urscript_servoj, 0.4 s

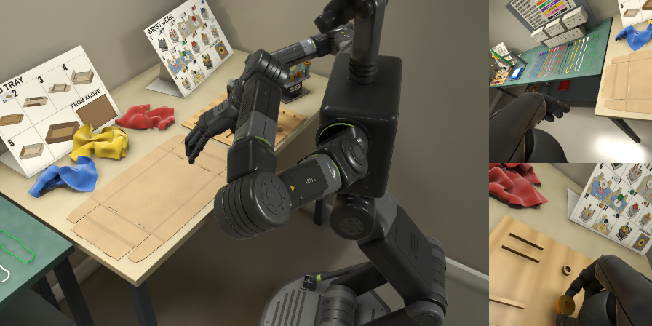R joints 43 73 -59 114 35 -73 82, 440 -407 62, 0 0 -100, 82 -57 0, 11, tips 15 28 124, 16 65 126, 6 44 64, -10 41 57, -21 40 52. L joints 138 64 -86 140 -78 107 -87, 278 240 386, 0 0 -100, -94 -34 0, 96, tips 15 12 123, 21 -106 124, 4 -106 125, -13 -107 122, -28 -104 102. Torso joints 325. Base. Camera -34 1056 1069, 23 -74 -64, -96 -27 -3
servoj([0.7515, 1.2663, -1.0224, 1.9830, 0.6060, -1.2777, 1.4227]) # right
rq_move(226) # right
set_thumb([0.015, 0.028, 0.124]) # right
set_index([0.016, 0.065, 0.126]) # right
set_middle([0.006, 0.044, 0.064]) # right
set_ring([-0.010, 0.041, 0.057]) # right
set_little([-0.021, 0.040, 0.052]) # right
servoj([2.4149, 1.1100, -1.4990, 2.4505, -1.3581, 1.8686, -1.5145]) # left
rq_move(0) # left
set_thumb([0.015, 0.012, 0.123]) # left
set_index([0.021, -0.106, 0.124]) # left
set_middle([0.004, -0.106, 0.125]) # left
set_ring([-0.013, -0.107, 0.122]) # left
set_little([-0.028, -0.104, 0.102]) # left
set_torso([0.325])
set_base([0.000, 0.000, 0.0000])

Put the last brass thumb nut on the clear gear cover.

servoj([0.7623, 1.5859, -0.9475, 2.1181, 0.8337, -1.1760, 1.3357]) # right
rq_move(255) # right
set_thumb([0.017, 0.043, 0.120]) # right
set_index([0.017, 0.051, 0.122]) # right
set_middle([0.006, 0.045, 0.063]) # right
set_ring([-0.010, 0.043, 0.056]) # right
set_little([-0.021, 0.042, 0.051]) # right
set_base([0.000, 0.000, -0.0001])
